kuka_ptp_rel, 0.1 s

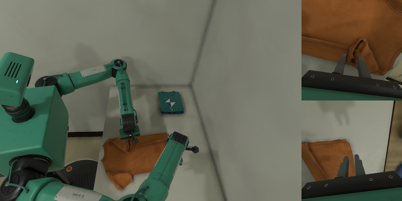R joints 109 30 -121 88 -72 70 -125, 653 -174 141, -1 1 -100, -8 -100 -1, 16. L joints 88 24 -102 114 82 -80 5, 459 31 69, 0 1 -100, -100 -6 0, 30. Torso joints 610. Base. Camera 428 -515 1018, 18 66 -73, 97 -22 4

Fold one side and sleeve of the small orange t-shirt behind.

R: PTP_REL {A1 -0.01, A2 -0.02, A3 0.01, A4 -0.05, A5 0.02, A6 0.02, A7 -0.03}
L: PTP_REL {A1 -0.25, A2 0.03, A3 -0.17, A4 -0.10, A5 -0.30, A6 0.17, A7 -0.07}
